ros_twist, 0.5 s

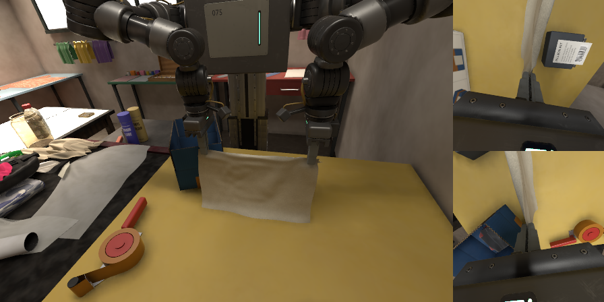R 443 -64 1022, 0 0 -100, 100 -6 0, 2. L 463 242 1022, 0 0 -100, -100 5 0, 2. Base. Camera 957 141 1366, -81 -22 -54, -20 98 -8

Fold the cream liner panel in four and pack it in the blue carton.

right_twist: {linear: {x: -0.014, y: -0.024, z: 0.047}, angular: {x: 0.00, y: -0.01, z: -0.03}}
right_gripper: {position: 0.001}
left_twist: {linear: {x: -0.003, y: -0.024, z: 0.047}, angular: {x: 0.01, y: 0.01, z: -0.03}}
left_gripper: {position: 0.002}
cmd_vel: {linear: {x: 0.000, y: 0.000}, angular: {z: 0.000}}
